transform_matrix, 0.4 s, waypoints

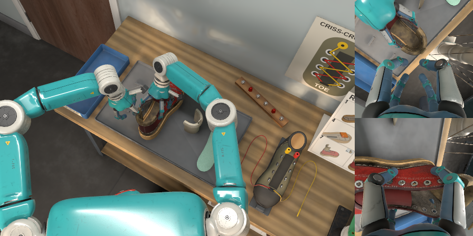R 530 -84 112, -31 21 -93, -15 95 27, 93, tips 0 -50 124, 52 0 123, 0 56 124, -62 0 125. L 467 11 229, 0 -18 -98, -60 -79 14, 36, tips 0 24 123, 25 0 123, 0 -25 123, -24 0 123. Base. Camera -79 -115 1343, 41 -4 -91, -6 -100 1
right matrix: -0.937 -0.154 -0.312 0.530 -0.226 0.951 0.209 -0.084 0.265 0.267 -0.927 0.112; gripper: 0.093; thumb: 0.000 -0.050 0.124; index: 0.052 0.000 0.123; middle: 0.000 0.056 0.124; ring: -0.062 0.000 0.125
left matrix: 0.803 -0.596 0.003 0.467 -0.586 -0.790 -0.178 0.011 0.109 0.141 -0.984 0.229; gripper: 0.036; thumb: 0.000 0.024 0.123; index: 0.025 0.000 0.123; middle: 0.000 -0.025 0.123; ring: -0.024 0.000 0.123
base: 0.000 0.000 0.000

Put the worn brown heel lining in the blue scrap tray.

right matrix: -0.938 -0.152 -0.311 0.529 -0.224 0.952 0.209 -0.084 0.265 0.265 -0.927 0.112; gripper: 0.079; thumb: 0.000 -0.025 0.120; index: 0.007 0.000 0.111; middle: 0.000 0.009 0.115; ring: -0.014 0.000 0.119
left matrix: 0.827 -0.562 -0.005 0.449 -0.562 -0.827 -0.009 -0.022 0.001 0.010 -1.000 0.229; gripper: 0.034; thumb: 0.000 0.025 0.123; middle: 0.000 -0.023 0.123
